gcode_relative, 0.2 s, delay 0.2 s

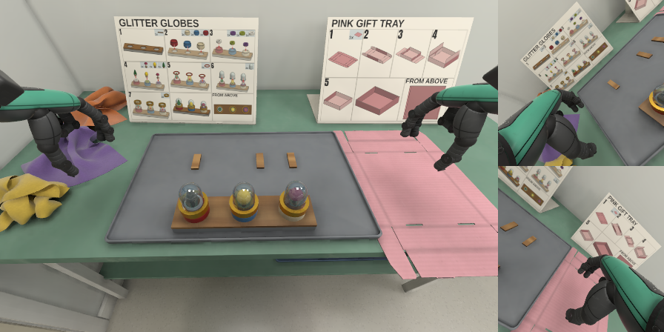R 453 -310 173, 0 0 -100, 100 5 0, 69, tips 15 5 124, 24 89 125, 6 89 126, -10 40 66, -22 40 59. L 443 275 171, 1 -1 -100, -99 17 -1, 69, tips 15 -4 124, 24 -89 125, 6 -88 125, -10 -41 66, -21 -39 60. Base. Head 0 35. Camera 179 0 417, 68 0 -74, 0 -100 0

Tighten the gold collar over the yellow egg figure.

T1 G91 G1 X0.0 Y0.0 Z0.0 A0.0 B0.0 C0.0 S69.2
T2 G91 G1 X0.0 Y0.6 Z-0.6 A0.0 B0.0 C0.0 S69.6
